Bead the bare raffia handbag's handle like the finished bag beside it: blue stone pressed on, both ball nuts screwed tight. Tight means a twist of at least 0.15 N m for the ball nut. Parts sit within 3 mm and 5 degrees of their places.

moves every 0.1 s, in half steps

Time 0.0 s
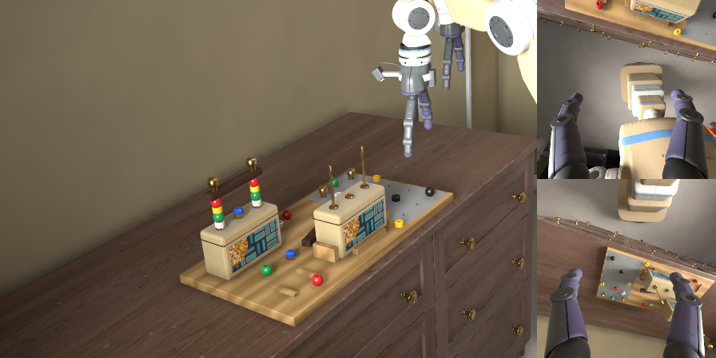C523 R594624662500600500456500410126t500426646i500574647e654569652 L559631589500600500544500590126t500575646i500426647e595570544

R502498500 L502498498
R504494498 L504494498
R504484498e496488500 L504484500e506484500
R504470498e496472502 L504470500e508466498
R504458498e494464498 L502456498e508456498
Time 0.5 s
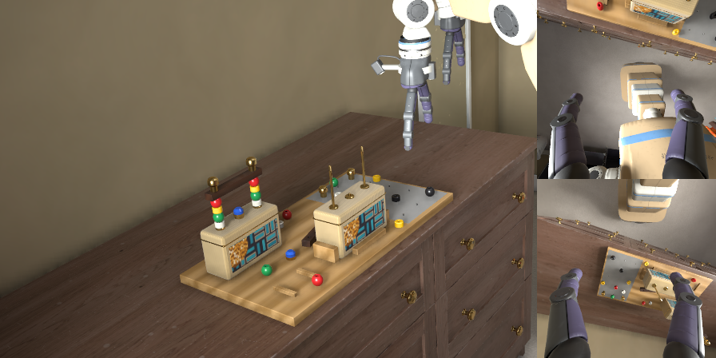C523 R594620661500600500456500410126t500426646i500574647e654565652 L559627589500600500544500590126t500575646i500426647e597566543

R504448498e492462492 L502448498e514454502
R504442498500500502500e500458494 L502444498e514454506
R504444498e504454498 L502446498e510454504
R504446498e504456498 L502450500e506456502
R504450498500500500500e498458498 L504456500e502458500
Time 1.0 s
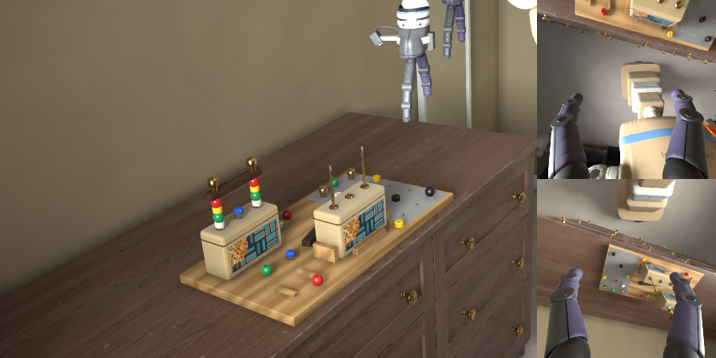C523 R595605661498600500456499410126t500426646i500574647e655553651 L559613589500600500544500590126t500575646i500426647e600552544

R504452498502500500500e498458496 L502456500e500458500
R504448498e502456496 L502454498e504456500
R506448498e502456498 L502452498e504456500
R506450498500500500500e498458498 L504454500e502456500
R504454498e490462498 L502458500e500456498
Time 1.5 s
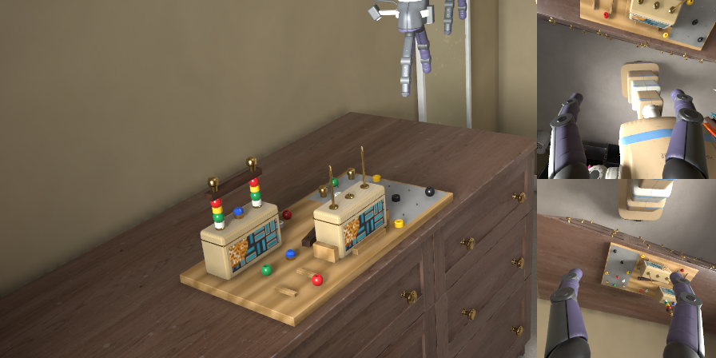C523 R595592661497600501456499410126t500426646i500574647e656540650 L559601589500600500544500590126t500575646i500426647e602539543

R504466498e486466502 L502468498e496458494
R502480498e490478504 L502480498e496474496
R502492500e496494500 Le498494500
Re496504496
hold
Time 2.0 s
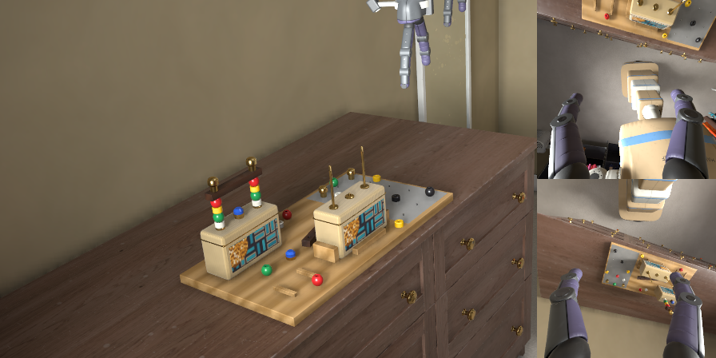C523 R595589661498600501456500410126t500426646i500574647e655535651 L559598589500600500544500590126t500575646i500426647e602533542

hold
hold
B501501501
B506507505
B514515510
B521523516
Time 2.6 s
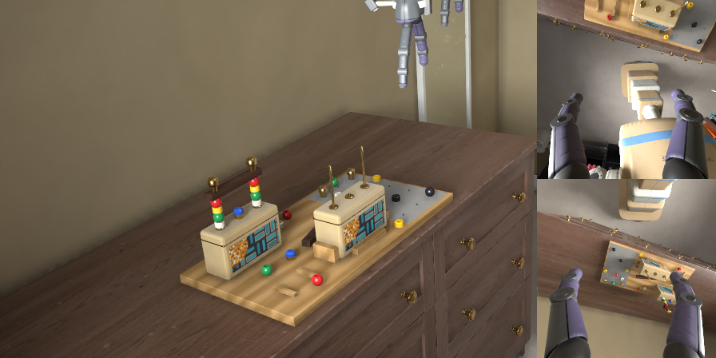C523 R592588659497600500457499410126t500426646i500574647e650535649 L557597587500600500543501590126t500575646i500426647e598533539

B527529521
B532535525
B536539528
L506496498 B539543531
B540544532
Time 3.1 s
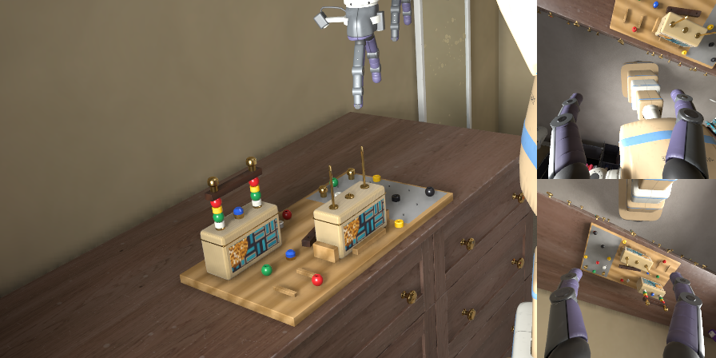C523 R559589641498600500466500406126t500426646i500574647e619535637 L531598566500600500534500594126t500575646i500426647e578533523

B540544531
B538542530
B536539528
B532534525
B526528520
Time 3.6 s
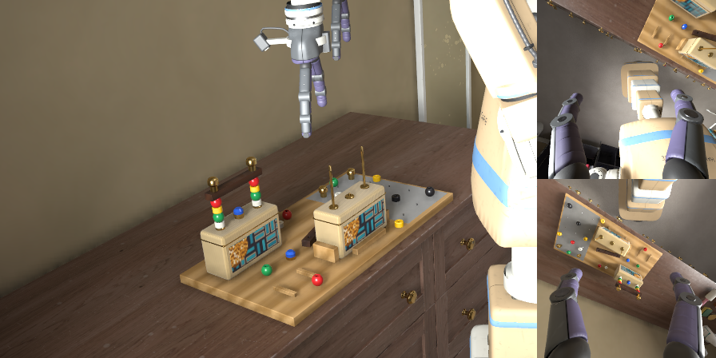C523 R525589617498600500477500403126t500426646i500574647e586535621 L506598539500600500523500597126t500575646i500426647e559533502

B518521515
B512513509
hold
hold
hold
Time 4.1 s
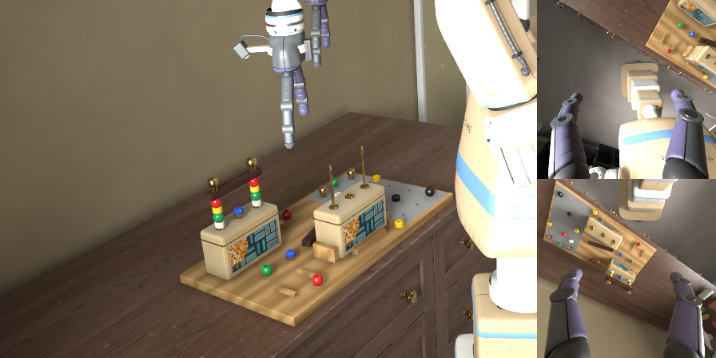C523 R518588610498600500480500402126t500426646i500574647e578535616 L500597532500600500520500598126t500575646i500426647e554533497

hold
hold
hold
hold
hold
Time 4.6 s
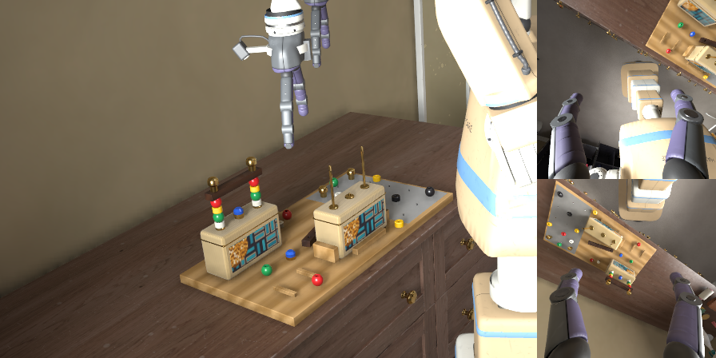C523 R517589610498600500480500402126t500426646i500574647e577535615 L500598532500600500520500598126t500575646i500426647e553533497

hold
hold
hold
hold
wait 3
R498520512500496502500t500505500i500494500
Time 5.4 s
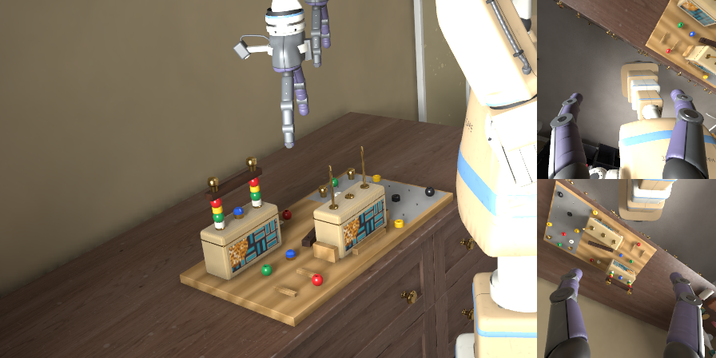C523 R517589610498600500480500402126t500426646i500574647e578535615 L500598532500600500520500598126t500575646i500426647e553533497

R490546524498492502500t500512500i500488500
R484568538498488502500t500512500i500489500e476514590
R482580544498486504500t500510499i500490499e478520594
R482586544498484506500t500507500i500489500
R480584544498484506500t500505500i500489500
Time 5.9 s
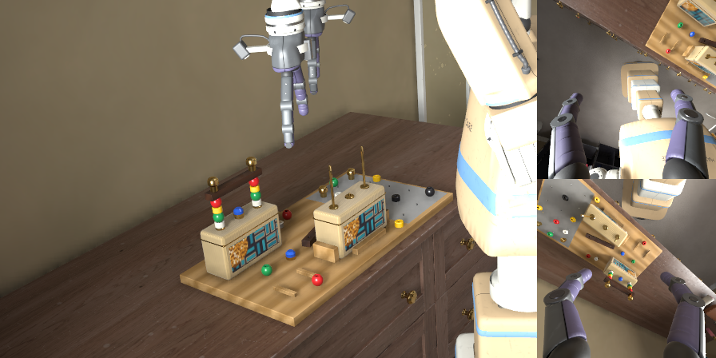C523 R512607620495600498491498400099t500441646i500557647e572539638 L500598532500600500520500598126t500575646i500426647e553533497

R480586546498482506500t500505500i500488500
R478584546498482508500t500506500i500489500e470554572
R478582546498480508500t500507500i500489500e470558566
R478586548498480508500t500508500i500488500e470562560
R476584546500480508500t500508500i500488500e474560552
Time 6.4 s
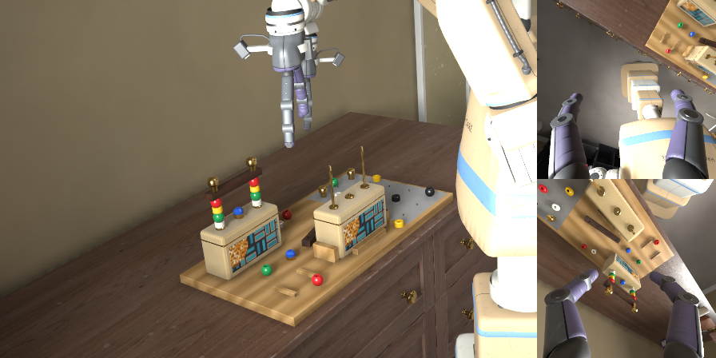C523 R505632633490599494509495401073t500451646i500540647e564553656 L500598532500600500520500598126t500575646i500426647e553533497

R476582544500480508500t500508500i500488500e476564546
R476586546500480508500t500508500i500488500e476572544
R476584546500480508500t500508500i500495500e480570538
R476582544500480508500t500512500i500494500e484562528
R476584542500482508500t500512500e484568524
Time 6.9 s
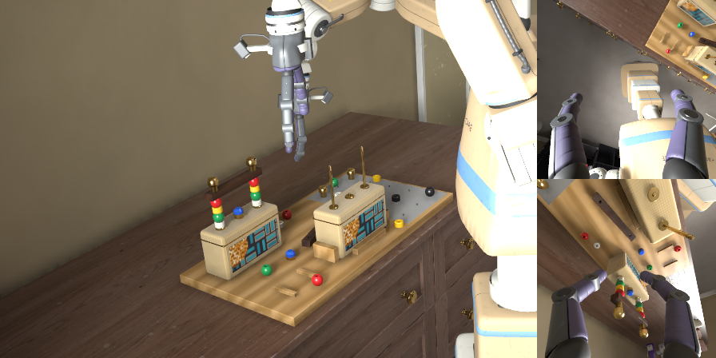C523 R497655645485599491528495404046t500464646i500527647e559571667 L500598532500600500520500598126t500575646i500426647e553533496

R476586544500482508500t500508500i500499500
R476582544500482508500t500511497i500482494
R476584542500482508500t500504500i500499500e484572510
R474584542502484510500t500511497i500485495
R476582542502486508500t500499501i500508502
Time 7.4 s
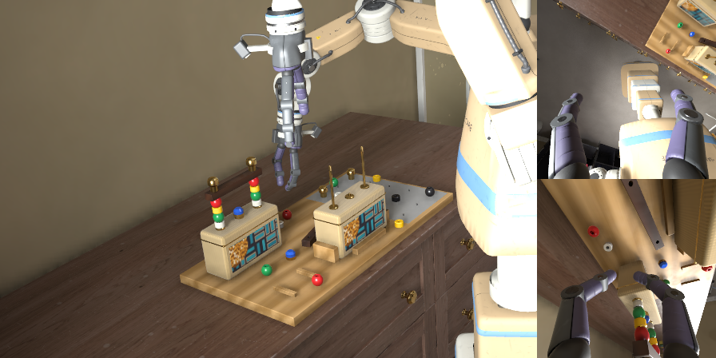C523 R490680658481597488544498410023t500478645i500517645e555589671 L500598533500600500520500598126t500575646i500426647e553533496

R476578540500486508500
R480562532500488506500
R486544522502492506500i500504501
R494520510
hold
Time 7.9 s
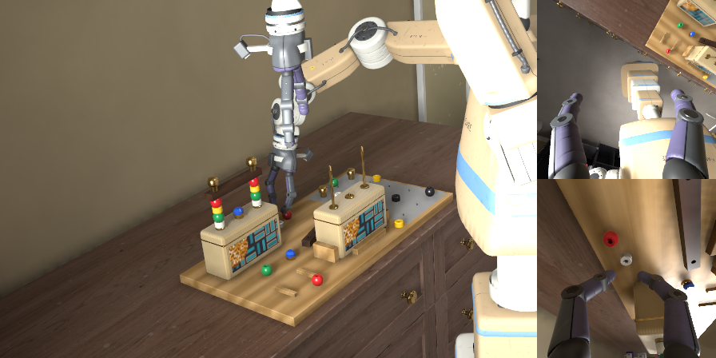C523 R485696666478597486552500415031t500476646i500524646e551602668 L500598532500600500520500598126t500575646i500426647e553533496

hold
hold
hold
hold
R502494496
R504494494
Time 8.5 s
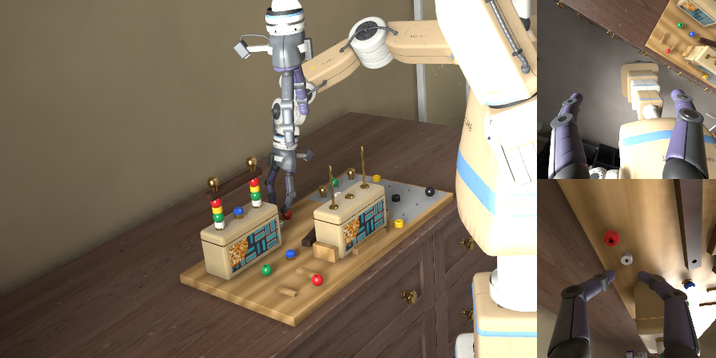C523 R485695666477597487552500415031t500476646i500524646e551601668 L500598532500600500520500598126t500575646i500426647e553533496

R504494494
hold
hold
R502518496
R500538496
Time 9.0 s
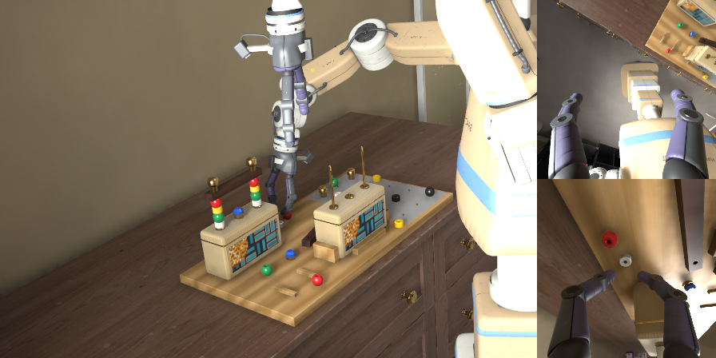C523 R485698665478597486552500415031t500476646i500524646e551602667 L500598532500600500520500598126t500575646i500426647e553533496

R500544498
R500538498500500500500t500505500i500495500
R502526498t500501500i500498500
R504512496t500506498i500490497
Rt500504500i500495500
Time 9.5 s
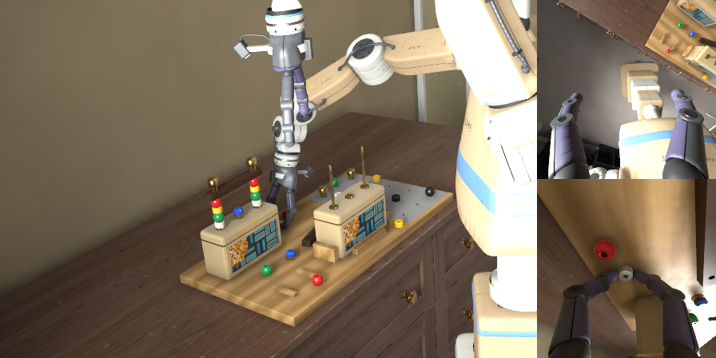C523 R484706665478597486552500415021t500480645i500518645e549610664 L500598532500600500520500598126t500575646i500426647e553533496

R504498498
Rt500499500
Rt500505498i500489496
R504492496t500511495i500481491
R506470492t500514494i500479490
R512442486t500516494i500480491
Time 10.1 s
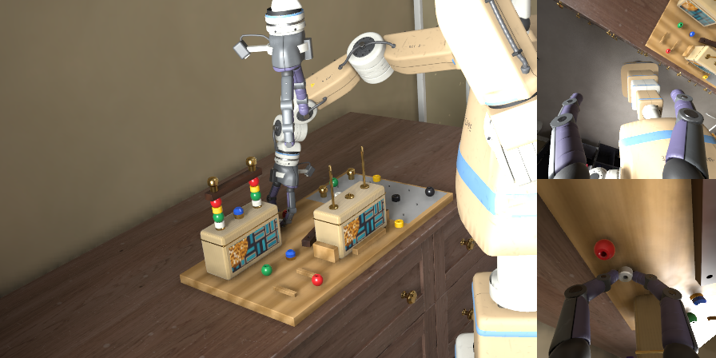C523 R485704665478597486552500415016t500482645i500514645e550608665 L500598533500600500520500598126t500575646i500426647e553533496

R524422472500502500500i500481492
R532412460
R536408454500502498500
R538410450500504498500
R538410446
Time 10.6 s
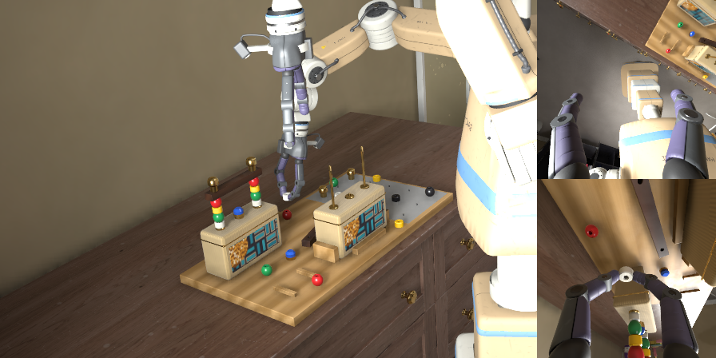C523 R492682655477596488550501413015t500483645i500515645e558591675 L500598532500600500520500598126t500575646i500426647e553533496

R538412446498502498500
R536412446498504498500
R536410446
R538416444500502498500
R544420440500502498500
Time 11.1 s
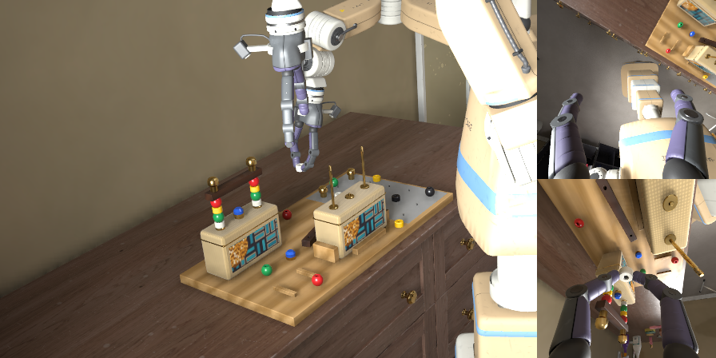C523 R501661643476596488548501412015t500483645i500515645e564579677 L500598532500600500520500598126t500575646i500426647e553533497

R554436438500502498500
R564452438e512466492
R560474448498502498500e510476494
R548492462
R528498478
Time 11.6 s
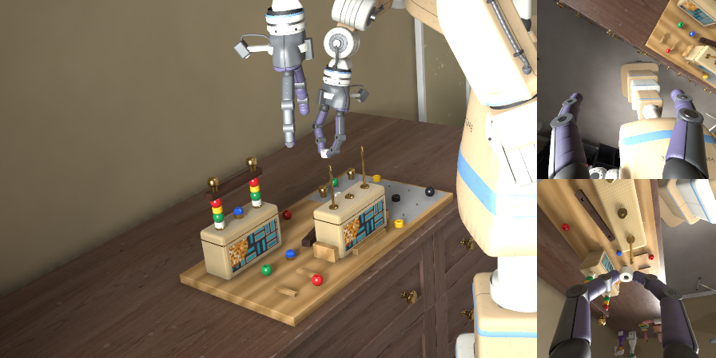C523 R517649628476596488546501411015t500483645i500515645e568571676 L500597532500600500520500598126t500575646i500426647e553533497

hold
R502498496500500498500
hold
hold
hold
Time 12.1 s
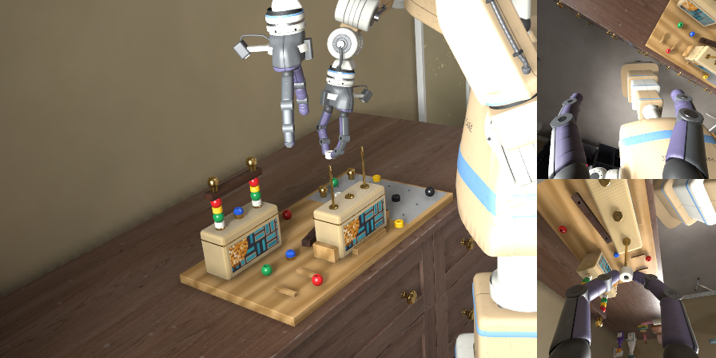C523 R518649628477597488546500411015t500483645i500515645e568571676 L500598532500600500520500598126t500575646i500426647e553533497

hold
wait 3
R500506496
R498516496
R498516496
R502512498
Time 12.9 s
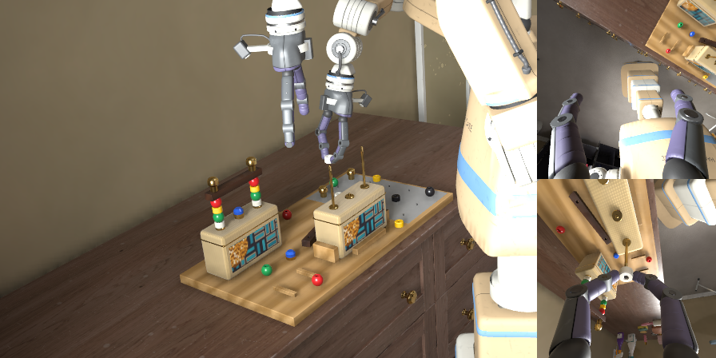C523 R517652627477597488546500411015t500483645i500515645e567573676 L500598532500600500520500598126t500575646i500426647e553533497

R504512498
R502514498
R502528496
R502548498
R502570498
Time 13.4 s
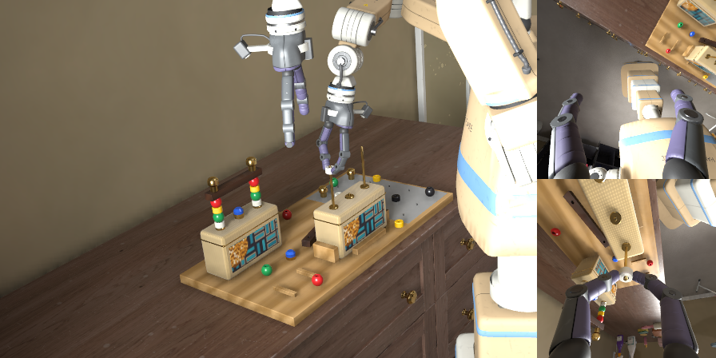C523 R517658627477597488546500411015t500483645i500515645e565577676 L500598532500600500520500598126t500575646i500426647e553533497

R502582498
R504572498
R504556498t500511496i500484494e488530498
R502532498t500504499i500495498
R502512498t500499500i500501500
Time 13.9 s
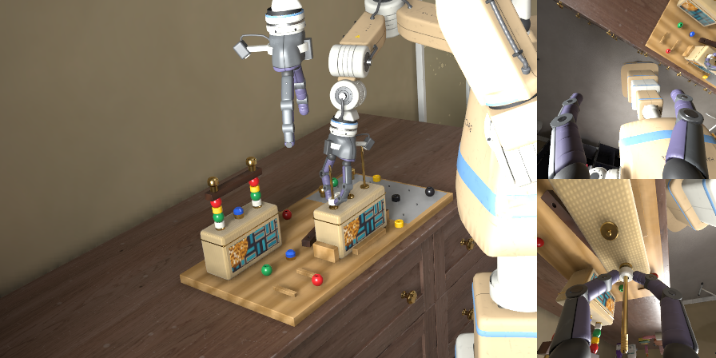C523 R517677627477597488546500411016t500482645i500515645e561587676 L500598532500600500520500598126t500575646i500426647e554533497

Rt500497500i500503500
hold
hold
Ri500502500
R498494496500502500500t500496501i500506501
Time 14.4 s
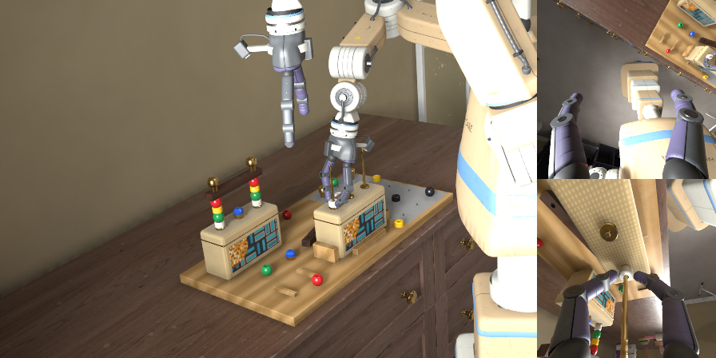C523 R517678627477597488546500411022t500479645i500518645e561588676 L500598532500600500520500598126t500575646i500426647e553533497

R484480488500506500500i500506501
R468466476500514500500t500496501i500505501
R452472454502522498500t500498500
R438488436502528498500
R436518436500532500500i500501500
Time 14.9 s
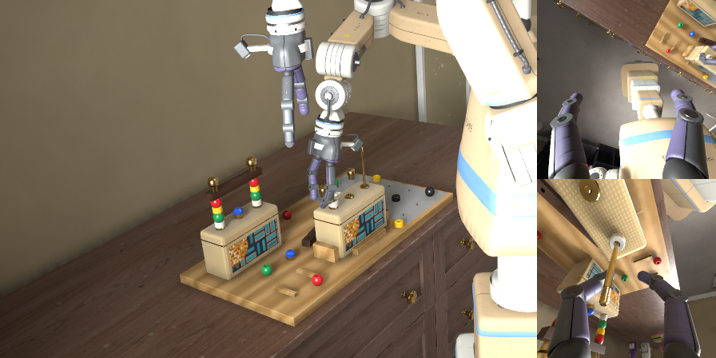C523 R507673619477597492532500405033t500475646i500524646e551585665 L500598532500600500520500598126t500575646i500426647e553533497

R438544446500534502500
R436556466500534502500
R430562480500534502500
R424560488500532504500
R424552492500526504500
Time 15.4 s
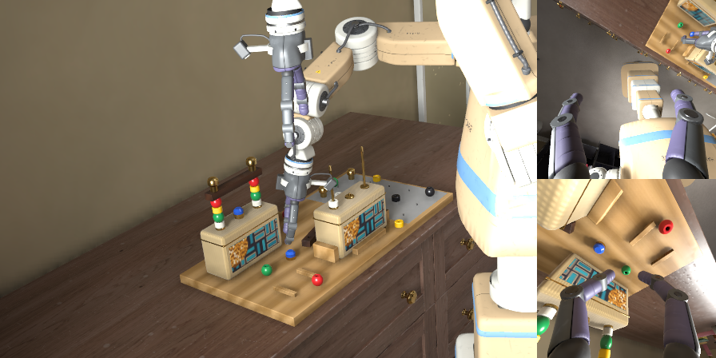C523 R490686609476597499503500400033t500475646i500525646e539597644 L500598532500600500520500598126t500575646i500426647e554533497

R436540494502514504500
R454526496
R476512502500502502500
hold
hold
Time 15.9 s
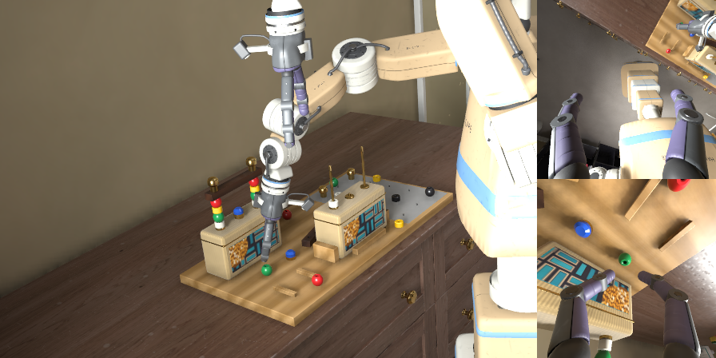C523 R476695608475597502493500400033t500475646i500525646e537604632 L500598532500600500520500598126t500575646i500426647e554533497

hold
hold
hold
R504498502
R504498504
hold
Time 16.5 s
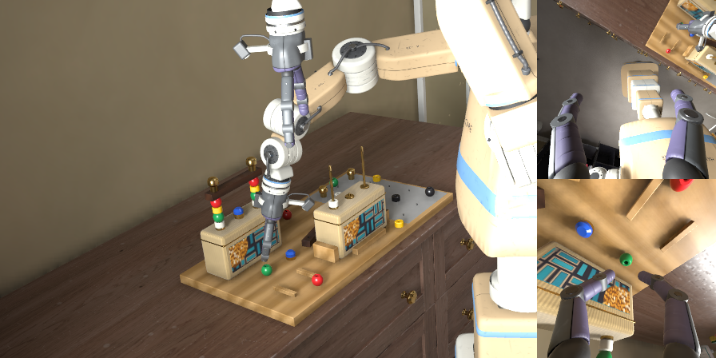C523 R476695609474597502493500400033t500475646i500525646e537604633 L500598532500600500520500598126t500575646i500426647e554533497

hold
hold
R502518500
R502538502
R502544502
R504540500t500506500i500494500
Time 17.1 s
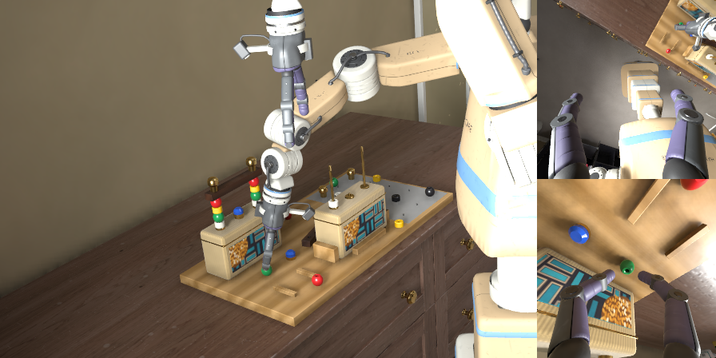C523 R476702609475597502493500400033t500475646i500525646e537609631 L500598532500600500520500598126t500575646i500426647e554533497

R504526500t500501500i500498500
R504514500t500507498i500490497
Rt500505500i500495500
Rt500504501
R502496500t500499500
